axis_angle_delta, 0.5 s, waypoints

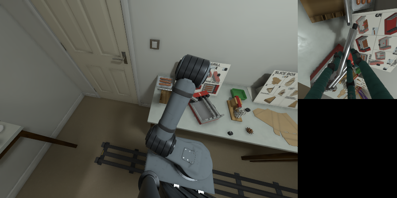R 544 -35 1012, 51 -33 -79, 80 53 29, 37. Base. Camera 9 183 1678, 53 11 -84, 20 -98 0

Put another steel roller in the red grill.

position: -6.2 -14.2 -0.5; rotation: -0.10 -0.13 -0.99 28.6; gripper: 2.4
base: 0.0 0.0 0.0
